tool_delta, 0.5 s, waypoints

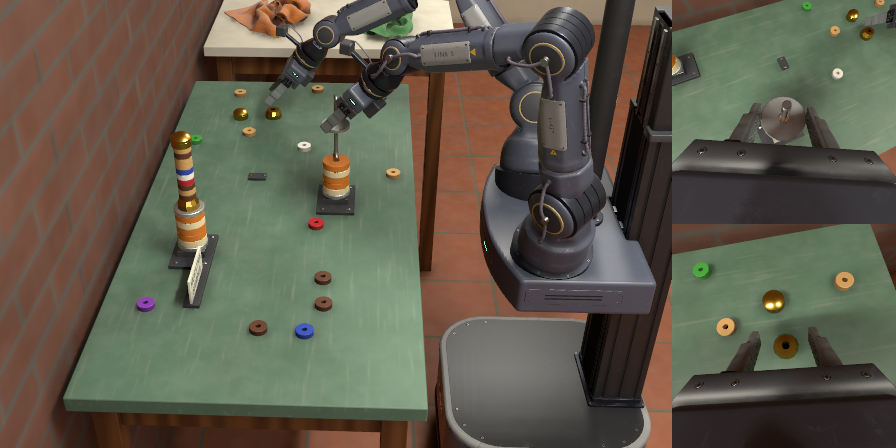R -161 939 1976, -65 76 8, 12 0 99, 61. L -4 806 1577, -57 75 33, 50 0 86, 56. Base. Camera 1760, 0 56 83, 100 0 0

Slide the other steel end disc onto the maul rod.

R480500524 L456500549500500500490 B500500500
